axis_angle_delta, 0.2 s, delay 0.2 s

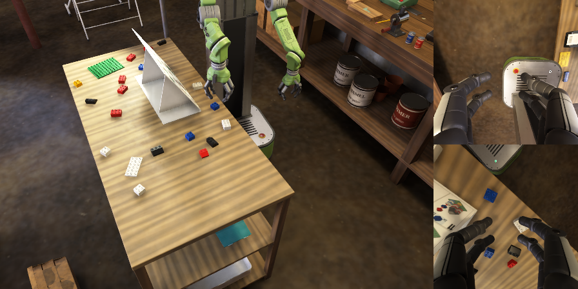R 436 -278 928, 0 0 -100, 66 75 0, 44, tips 18 -30 147, 18 30 146, -18 29 146, -18 -29 146. L 249 206 650, 0 0 -100, 0 -100 0, 49, tips 18 33 146, 18 -33 146, -18 -33 146, -18 33 146. Base. Camera 1536 -675 1865, -65 22 -73, 34 94 -2

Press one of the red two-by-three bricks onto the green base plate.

right position: 1.8 -11.5 1.0; rotation: -0.08 -0.01 -1.00 9.3; gripper: 4.4; thumb: 0.0 0.0 0.0; index: 0.0 0.0 0.0; middle: 0.0 0.0 0.0; ring: 0.0 -0.1 0.0
left position: 0.0 0.0 0.0; gripper: 5.0; thumb: 0.0 0.0 0.0; index: 0.0 -0.1 0.0; middle: 0.0 -0.1 0.0; ring: 0.0 0.1 0.0
base: 0.0 0.0 0.0
